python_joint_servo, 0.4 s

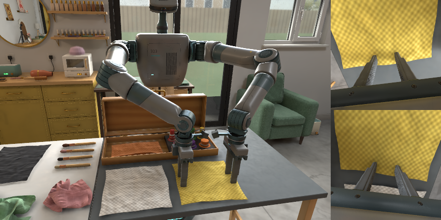R joints 86 7 -115 73 -86 64 -22, 657 0 15, 0 0 -100, 100 -3 0, 50. L joints 91 28 -124 83 -84 57 -40, 665 208 14, 0 0 -100, -100 4 0, 48. Torso joints 750. Base. Camera 1376 -188 600, -92 15 -36, 15 99 1
right.servo_j([1.504, 0.124, -2.016, 1.272, -1.506, 1.119, -0.387])
right.gripper.move(0.050)
left.servo_j([1.593, 0.484, -2.160, 1.442, -1.464, 0.999, -0.692])
left.gripper.move(0.048)
torso.move(0.750)
base.move(0.000, 0.000, 0.000)

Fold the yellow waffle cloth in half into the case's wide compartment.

right.servo_j([1.493, 0.120, -2.017, 1.259, -1.509, 1.114, -0.394])
left.servo_j([1.582, 0.480, -2.159, 1.429, -1.465, 0.995, -0.696])
